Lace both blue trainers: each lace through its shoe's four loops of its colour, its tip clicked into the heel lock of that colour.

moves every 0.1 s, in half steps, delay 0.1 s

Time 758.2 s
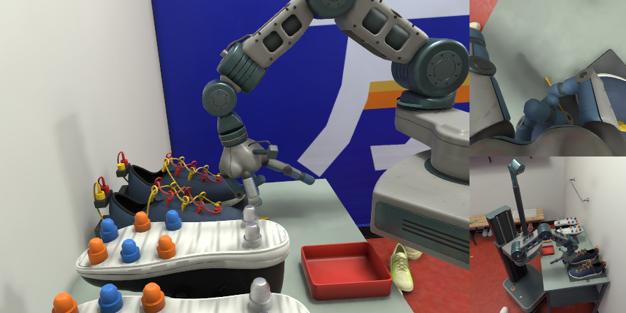C520 R507598436527596500404527498084t500374636i513500637m500477593r510500618e544489439

hold
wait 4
Rt500537524i506500490m500522523r482500503
Rt500580532m500544534r470500507
Rt500614518i505500492m500541531
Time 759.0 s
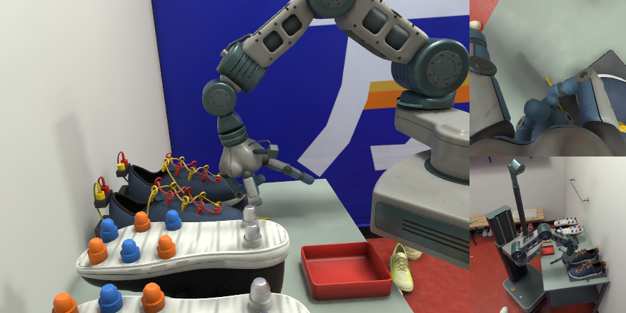C520 R507597436528596500404528497079t500381642i514500636m500479595r507500619e544489439

Rt500586501i505500497m500528517r486500501
Rt500549490i503500497m500512504r495500498
Ri502500496m500505500
Rt500507496
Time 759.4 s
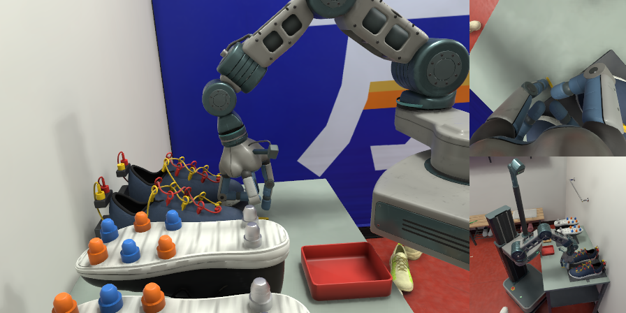C520 R507597436528596500404528497006t500493661i520500627m500518625r481500625e544489439

Rm500502500
hold
Rt500492501m500495502
Rm500495502
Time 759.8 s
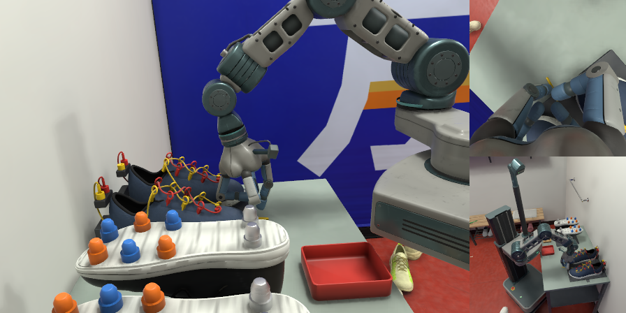C520 R507597436528596500404528497002t500499657i521500624m500520624r479500625e544489439

Rt500489502m500495502
Rt500473509m500495502
Rt500473508m500495502
Rt500473506m500495501
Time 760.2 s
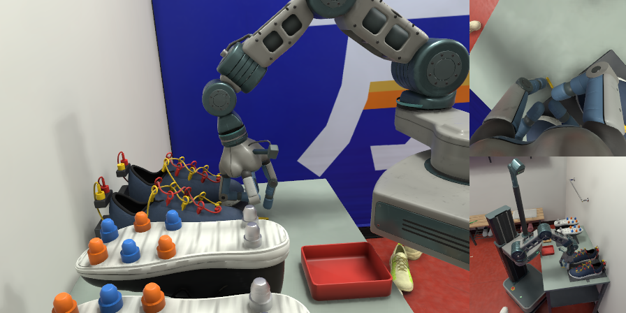C520 R507597436528596500404528497018t500477664i521500624m500514627r479500625e544489439

Rt500472502m500494500
Rt500472501m500494499
Rt500472498m500493498
Rt500473496m500493496
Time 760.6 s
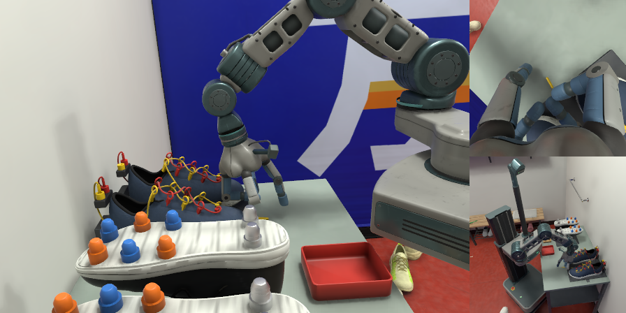C520 R507597436528596500404528497047t500442668i521500624m500507627r479500625e544489439

Rt500477494m500493496
Rt500480494m500493495
Rt500485494m500493495
Rt500489495m500494500
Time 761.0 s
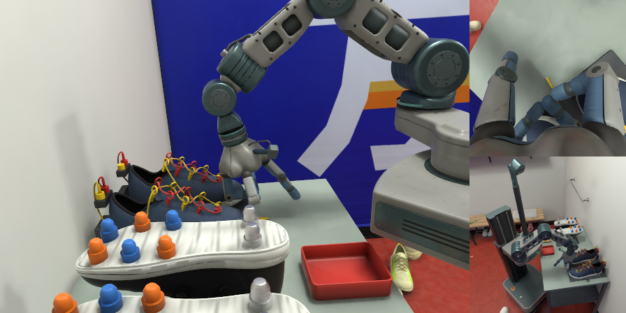C520 R507597436528596500404528497068t500412662i521500624m500499623r479500625e544489439

Rt500489494m500494495
Rt500485491m500494494
Rt500483490m500494492
Rt500482488m500494493
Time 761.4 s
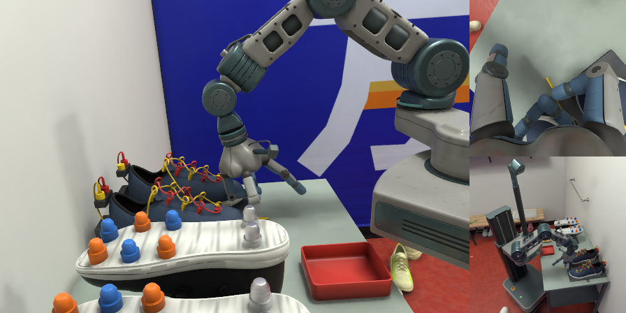C520 R507597436528596500404528497077t500396653i521500624m500492617r479500625e544489439

Rt500483487m500494494
Rt500487489m500494494
Rt500492492m500495494
Rt500496496m500495494
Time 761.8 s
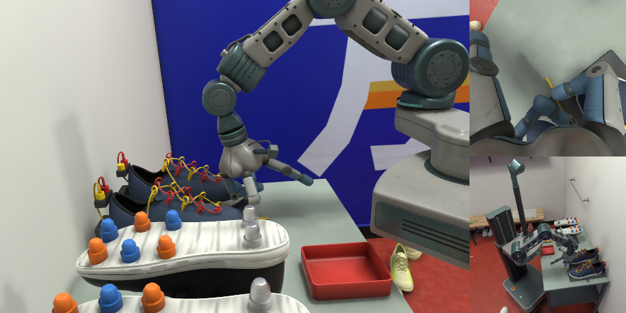C520 R507597436528596500404528497090t500376638i521500624m500485610r479500625e544489439

Rm500495493
Rm500495493
Rm500495493
hold
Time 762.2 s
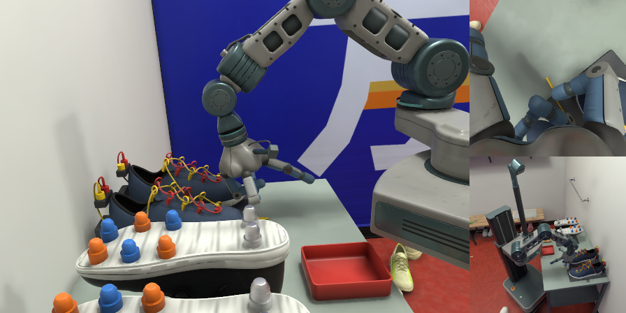C520 R507597436528596500404528497087t500374636i521500624m500479602r479500625e544489439

R500504500
R500510500
R500522500500502500500
R500534500
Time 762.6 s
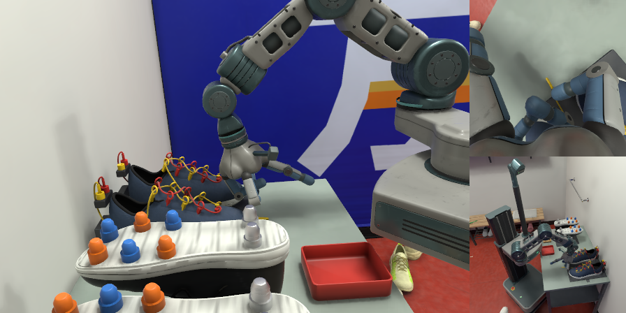C520 R507599436528596500404528497084t500374636i521500624m500477599r479500625e544489439

R500540500500502500500
R500540500
R500534500
R502526500
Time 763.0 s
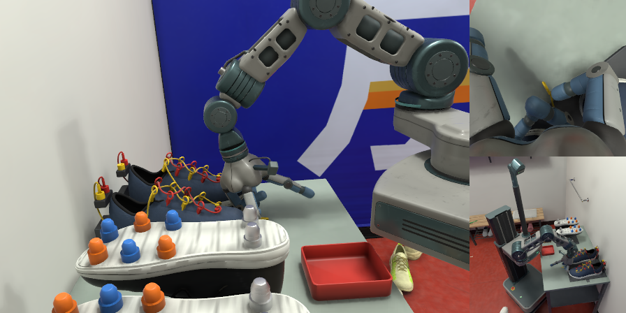C520 R507607436528596500404528498084t500374636i521500624m500477599r479500625e540493439

R500518502
R500512502
R500506500
hold
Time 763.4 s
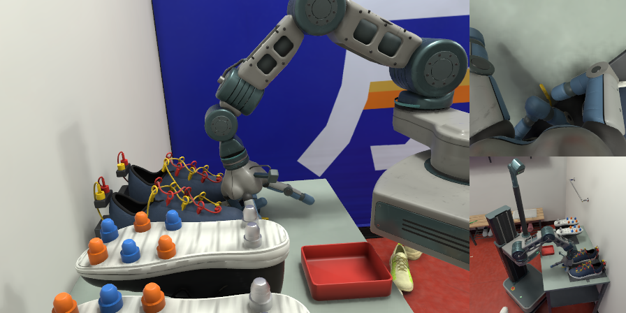C520 R507611436528596500404528499084t500374636i521500624m500476598r479500625e539496439

hold
Ri495500502r505500502
Rm500501501
Ri495500502r505500502
Ri495500502r505500502
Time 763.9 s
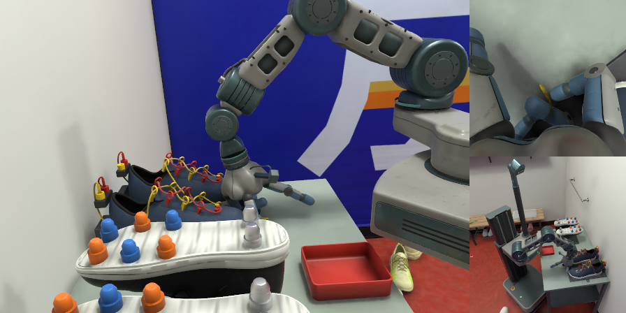C520 R507611436527596500404527499084t500374636i518500625m500476598r482500626e539496439

Ri495500502r505500502
Ri495500501r505500501
Ri494500501r505500501
Ri494500499r505500501
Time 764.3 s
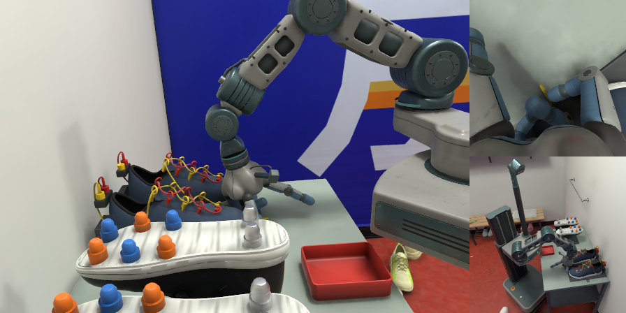C520 R507611436527596500404527499084t500374636i512500628m500477598r488500628e539496439

Ri494500498m500500501r505500501
Ri493500498r505500501
R500502500r506500500
Ri494500497m500500499r506500499
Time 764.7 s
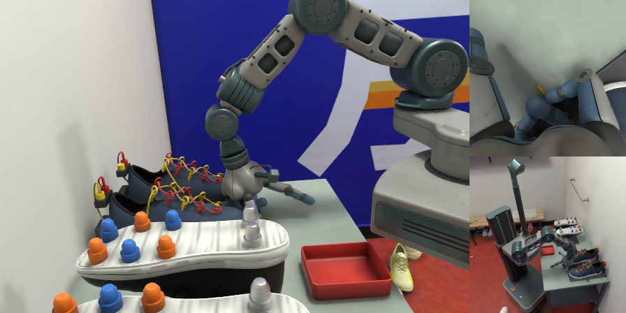C520 R507610436527596500404527499084t500374636i508500628m500477599r492500629e539496439

Ri494500496r506500497
Ri493500495
hold
hold
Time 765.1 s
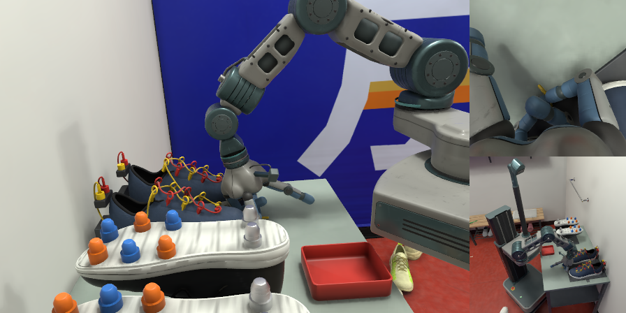C520 R507610436527596500404527499084t500374636i508500629m500477598r492500630e539495439

hold
R502500500
R502490500
R502478500
R502470500
R502472500i495500496r507500494
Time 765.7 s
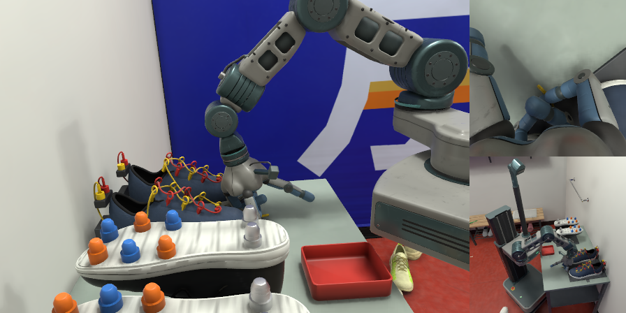C520 R507608436527596500404527499084t500374636i507500629m500477598r492500632e540494439

R500480500i494500495r506500495
R500490500
R500496500
hold
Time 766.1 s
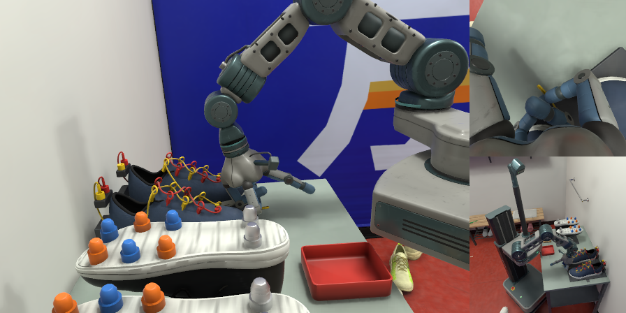C520 R507604436527596500404527499084t500374636i507500629m500477598r492500632e542491439

hold
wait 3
R500490500
R498474500502500502500
R494446501501500508500e534470500
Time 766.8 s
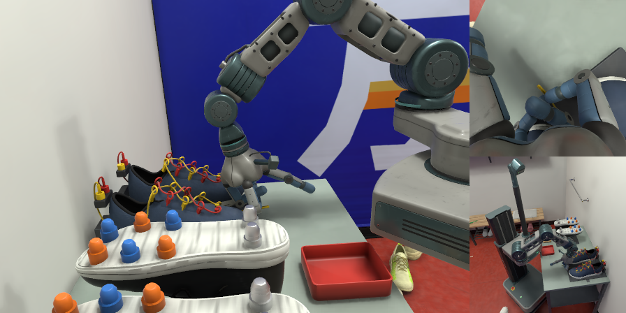C520 R507603436528596500404528499084t500374636i507500629m500477598r492500632e542491439

R488420502500500512500e550456503
R481400504500498516500e560448504
R471392504499498522500e562446506
R457400504499500526500e552458505
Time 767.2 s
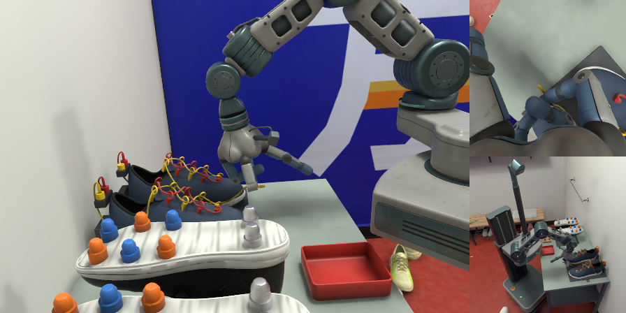C520 R504587436519598501402519498084t500374636i507500629m500477598r492500632e551482439

R439416504500502530500
R412436507500504534500
R394452506501504538500
R386460507500506542500
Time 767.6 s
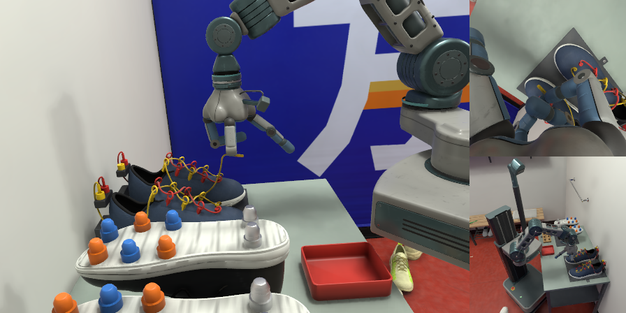C520 R491569437497600500400497499084t500374636i507500629m500477598r492500632e559476440

R384462505502506545500
R384464505502508543500
R386468505502510543500
R390476508500512542500
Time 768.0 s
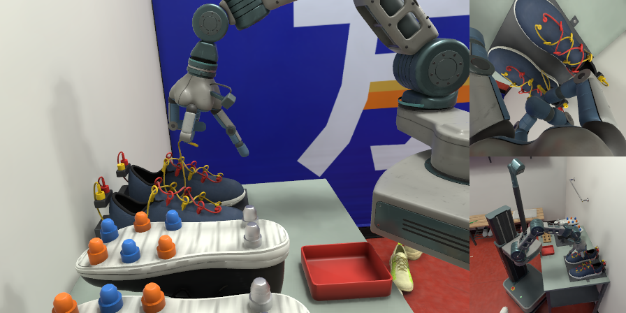C520 R466560438467594502406467504084t500374636i507500629m500477598r492500632e556477440

R398484511501516540500
R402494511501520536500e465534489
R406500512501522536500
R417506515503524537500
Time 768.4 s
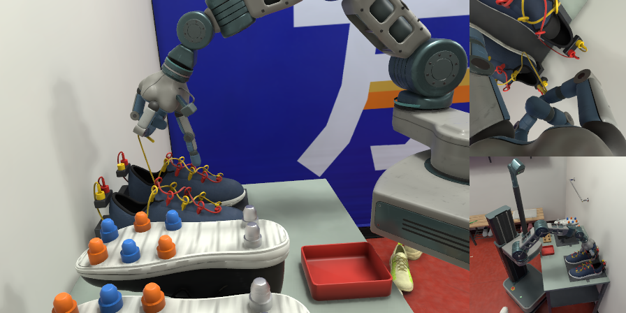C520 R442556440443582507419443514084t500374636i507500629m500477598r492500632e549482438

R429512521505528535500
R448524527510534534500
R467534534512540530500
R483538536513540526500
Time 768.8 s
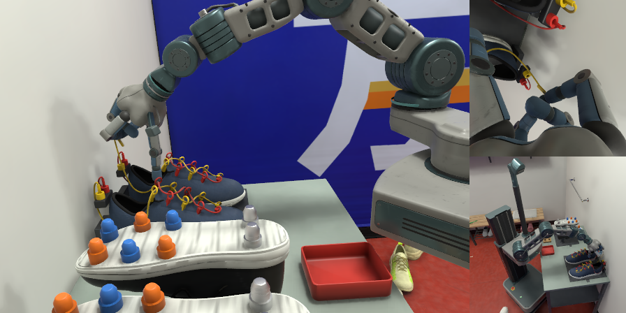C520 R427558445428565523440425526084t500374636i507500629m500477598r492500632e540490434

R489538535511536522500
R494536527510526515500
R495530522507516509500
R496524514
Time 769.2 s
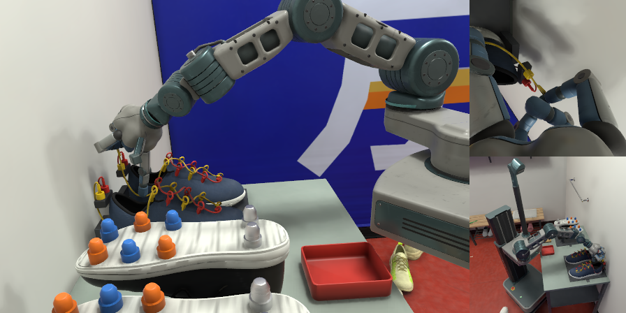C520 R423565453427552545459415532084t500374636i507500629m500477598r492500632e533499427

R497516508
hold
hold
hold
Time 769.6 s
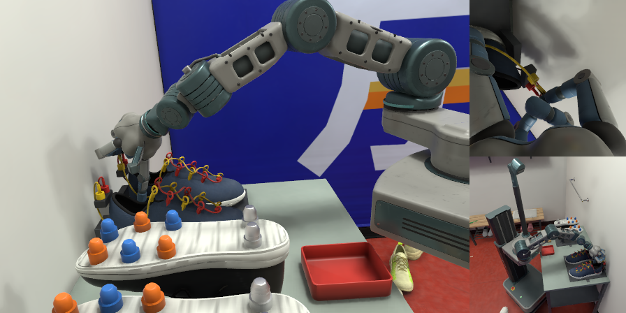C520 R423568455428550548462414533084t500374636i507500629m500477598r492500632e530502426

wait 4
R500504502
R498508502
R498510502
R500510500
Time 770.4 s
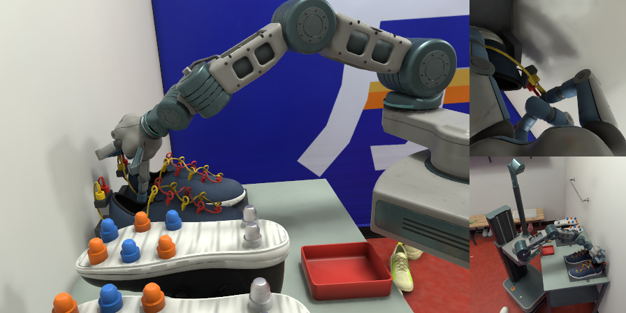C520 R423569455428550548462414532084t500374636i507500629m500477598r492500632e530503426

R500510500
R500508500
hold
hold
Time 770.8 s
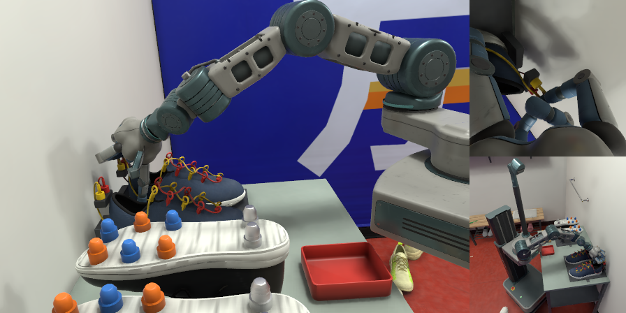C520 R422571455428550548462413532084t500374636i506500629m500477598r492500632e529504426

hold
hold
hold
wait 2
R502502500502502502500
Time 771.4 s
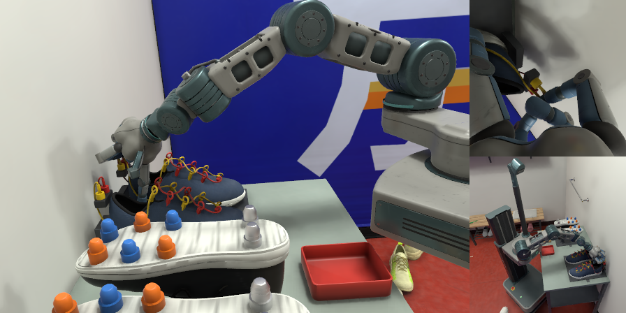C520 R422571455428550548462413532084t500374636i506500629m500477598r492500632e529504426

R502502498503502504500
R503502496505502507500
R502500498507504507500
R502500498509506507500
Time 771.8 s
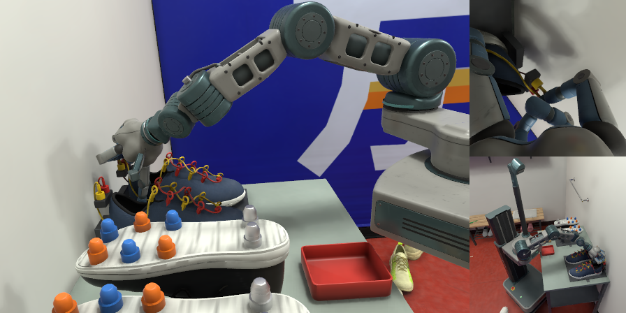C520 R423571455427547550465412531084t500374636i506500629m500477598r492500632e529505425

R503500496507504509500
R502500498505504507500
R502500502503504504500
R500500500
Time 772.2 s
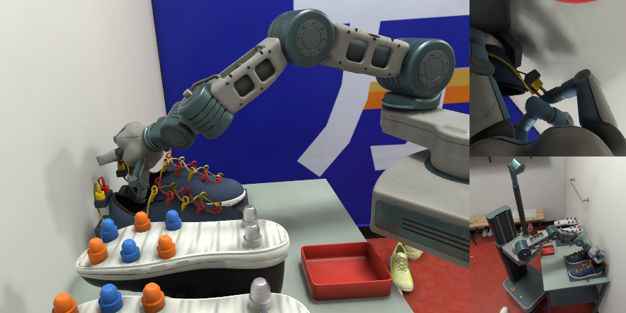C520 R423571455426540554470409528084t500374636i506500629m500477598r492500632e528508422

R500502498502500500500
hold
R500502500
R500502500
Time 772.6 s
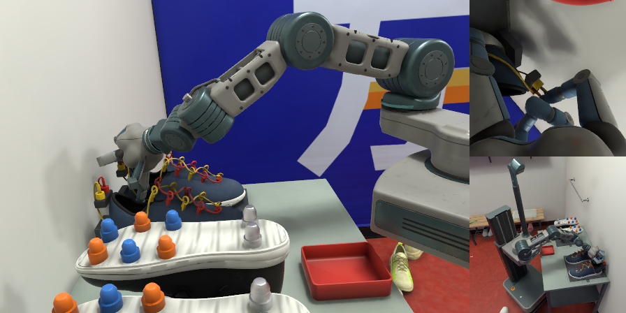C520 R423571455426539555471408527084t500374636i506500629m500477598r492500632e528509421

R500502500
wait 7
Rr506500501
Rr490500508
hold
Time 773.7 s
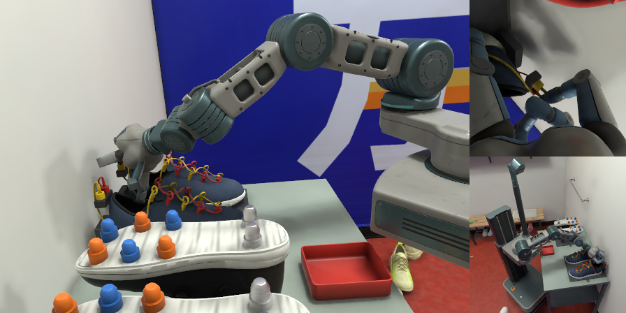C520 R423571455427539555471408527084t500374636i506500629m500477598r492500634e528509421

Rt500501501r489500507
Rr488500507
Rt500502502r488500506
Rr488500506
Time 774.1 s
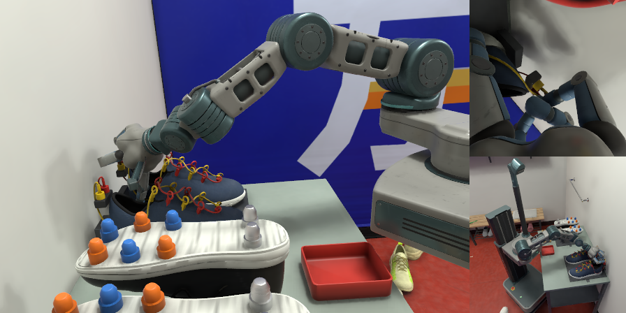C520 R423571454427539555471408527083t500374636i501500625m500477598r479500643e528509421

Rt500501500r487500505
Rt500499499r487500505
R501502506t500498498r487500505
Rr487500505
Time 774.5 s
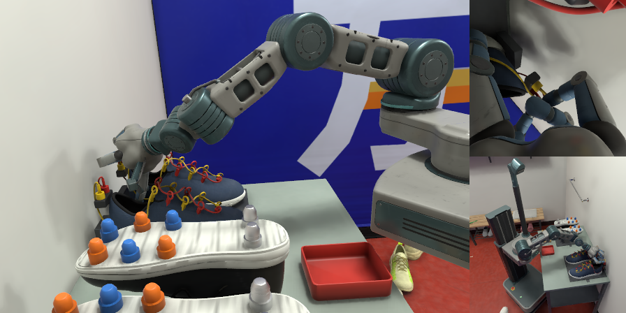C520 R423571454426539555471408527082t500375637i501500625m500477598r473500645e528509421

Rr487500504
hold
R500500512r487500504
R500498514r487500504
R497492508r487500503
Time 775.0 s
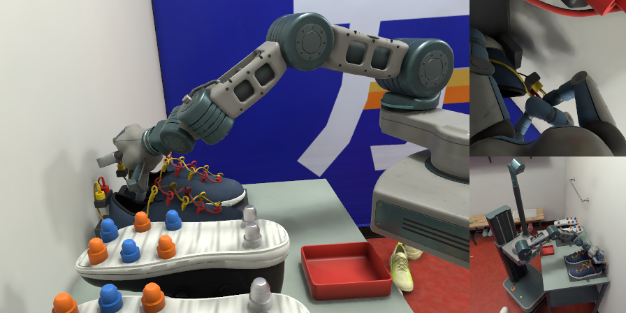C520 R423571454427539556471408527083t500375636i501500625m500477598r465500647e528509421

R498484502t500499499r490500503
R498476500r494500503
R500472498498498498500r496500503
R506470497489494489500r496500502
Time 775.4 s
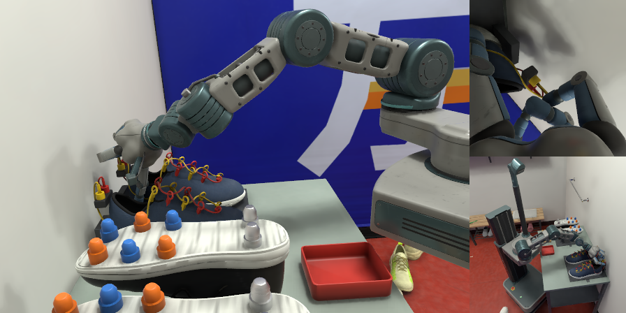C520 R423568456427539556471408527084t500374636i501500625m500477598r452500651e528507422

R512468498481492479500r496500502e532450530
R516462500474488470500r496500502
R515462496472486466500r496500502
R513468496476488469500r496500502
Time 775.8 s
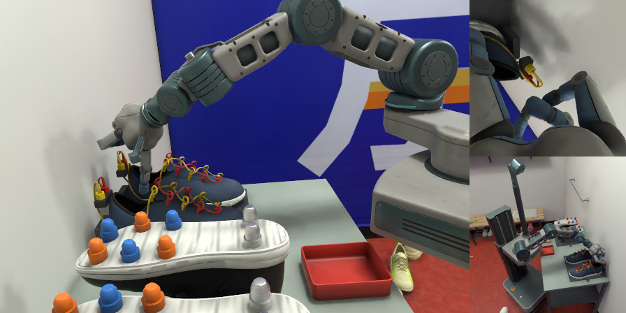C520 R425562455430555546458417535084t500374636i501500625m500477598r448500654e534498427

R509478495483490476500r496500502
R504488499490494487500r495500502
Rr495500502
Rr495500501
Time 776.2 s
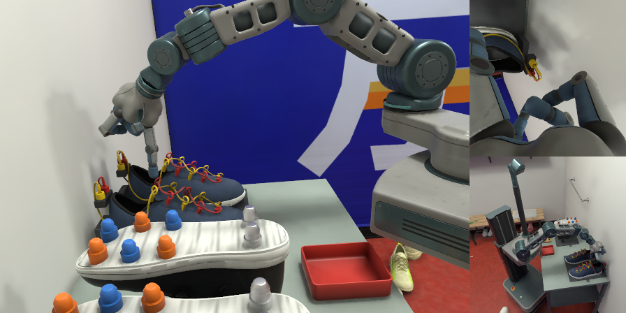C520 R427557454439571533442430542084t500374636i501500625m500477598r443500656e535491433

R500500500r497500501
Rt500517514i512500501m500510510r517500493
Rt500558530i517500500m500534524r539500471
Rt500599527i515500502m500539526
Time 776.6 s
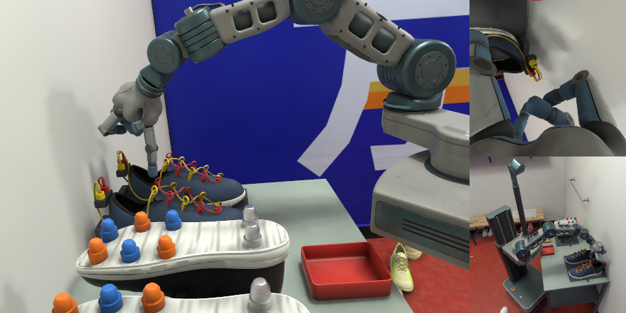C520 R428557454439572533441431542079t500383644i506500625m500481603r447500654e535491433

Rt500603507i508500499m500530515
Ri502500499m500516506r507500490
Rt500532491i504500498m500506500r503500495
Rt500511495m500506501r502500495
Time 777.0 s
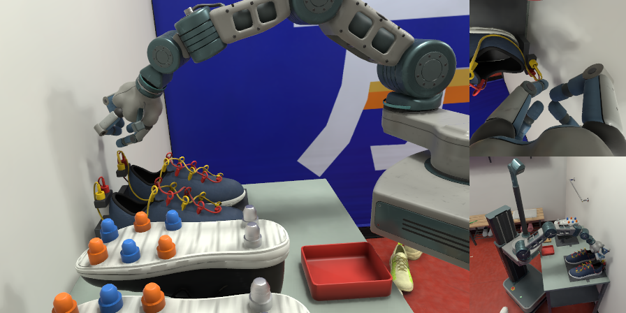C520 R428557454439572533441431542004t500493661i517500625m500516623r477500629e535491433

hold
Rt500502499i501500500r501500498
Rt500492501m500495502
Rm500495502
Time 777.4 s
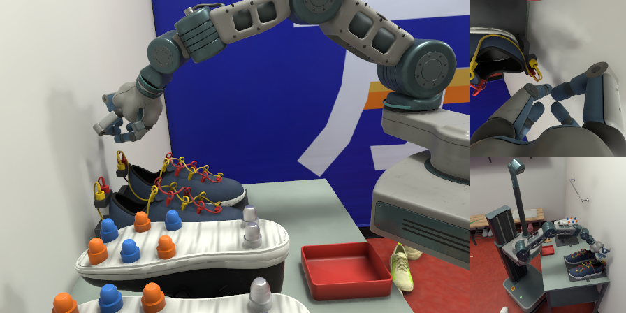C520 R428557454439572533441431542002t500499657i521500624m500520624r479500625e535491433

Rt500491500m500495502
Rt500473509m500495502
Rt500473508m500495501
Rt500473507m500495501
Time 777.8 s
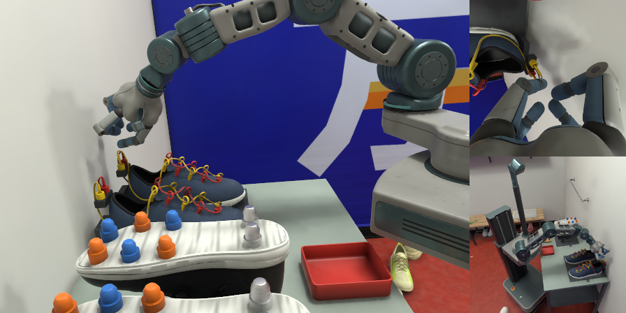C520 R428557454439572533441431542017t500478664i521500624m500514627r479500625e535491433

Rt500472503m500494500
Rt500472501m500494499
Rt500472498m500494498
Rt500474496m500493497
